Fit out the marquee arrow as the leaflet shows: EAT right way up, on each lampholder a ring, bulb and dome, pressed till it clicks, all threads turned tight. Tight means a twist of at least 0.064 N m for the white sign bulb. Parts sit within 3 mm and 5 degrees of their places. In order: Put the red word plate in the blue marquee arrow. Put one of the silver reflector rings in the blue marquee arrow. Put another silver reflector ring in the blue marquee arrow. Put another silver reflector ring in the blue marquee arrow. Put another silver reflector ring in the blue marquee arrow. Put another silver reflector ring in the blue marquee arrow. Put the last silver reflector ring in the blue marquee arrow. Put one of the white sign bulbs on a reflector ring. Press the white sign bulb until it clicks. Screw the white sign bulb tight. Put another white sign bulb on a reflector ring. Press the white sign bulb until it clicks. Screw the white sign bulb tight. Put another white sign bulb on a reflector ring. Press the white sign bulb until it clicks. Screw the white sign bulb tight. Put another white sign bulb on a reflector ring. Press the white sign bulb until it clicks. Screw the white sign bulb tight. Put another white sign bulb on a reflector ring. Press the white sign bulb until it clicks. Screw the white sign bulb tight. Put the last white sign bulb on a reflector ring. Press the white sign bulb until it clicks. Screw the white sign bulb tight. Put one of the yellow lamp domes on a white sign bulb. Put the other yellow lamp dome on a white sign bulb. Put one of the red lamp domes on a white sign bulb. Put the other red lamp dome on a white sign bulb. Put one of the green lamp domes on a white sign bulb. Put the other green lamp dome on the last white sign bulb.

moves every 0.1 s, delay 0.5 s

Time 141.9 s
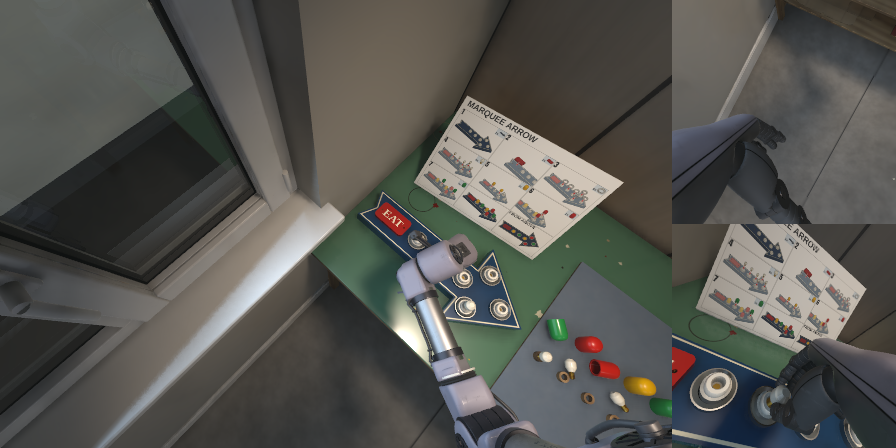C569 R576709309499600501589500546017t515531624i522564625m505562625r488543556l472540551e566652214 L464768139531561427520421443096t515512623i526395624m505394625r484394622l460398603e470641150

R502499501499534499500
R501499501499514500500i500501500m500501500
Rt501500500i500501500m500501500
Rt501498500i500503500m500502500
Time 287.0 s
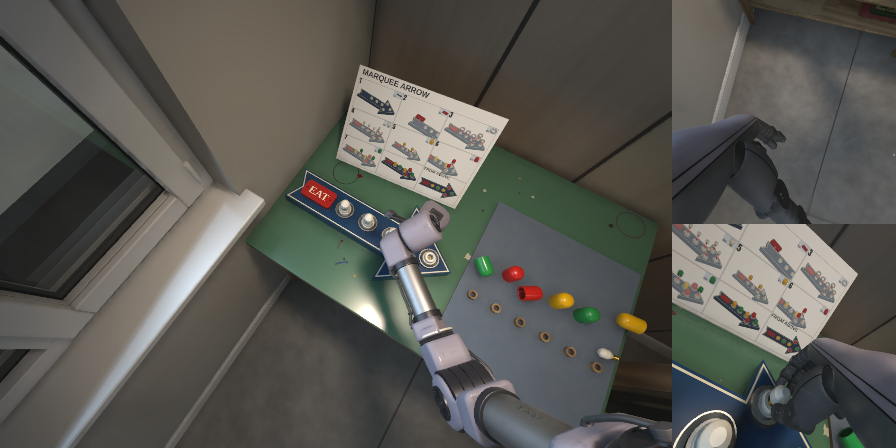C569 R555713332500600500570500572017t514530624i522564625m505562624r488542556l472539552e549653235 L457770140530561427520421443096t515512623i526395624m505394625r484394622l460398603e462643152

R501499503500551499500t504512496i499494498m500495498l500501499
R501499503500552499500t501504499i500498499m500498499l500501500
R502499502499548500500t500499500i500501500m500499500l500499500
R502498502499531500500m500501500l500499501
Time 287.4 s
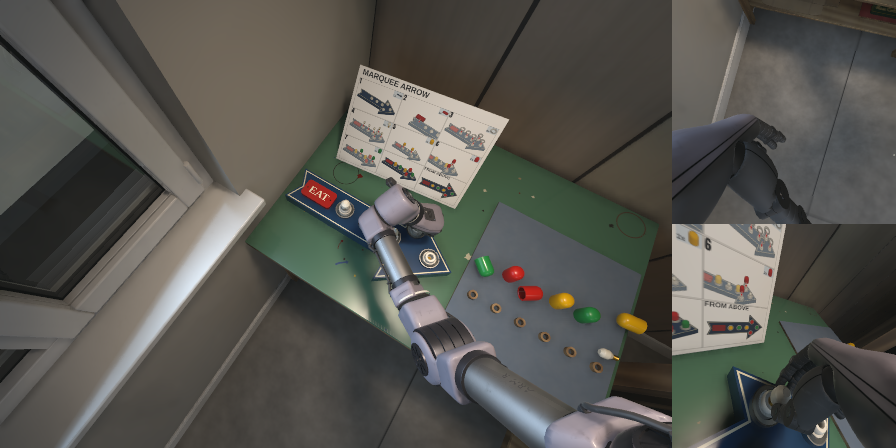C569 R555713332500600500600500504017t513531624i522564625m505562625r488542556l472539552e541648253 L457770140530561427520421443096t515512623i526395624m505394625r484394622l460398603e462643152

Rt500499500
R500499500500502500500t500499500i500501500m500500499
Rt501497500i500503500m500502499
Rt501493500i501506500m500506500r500499503l500499502
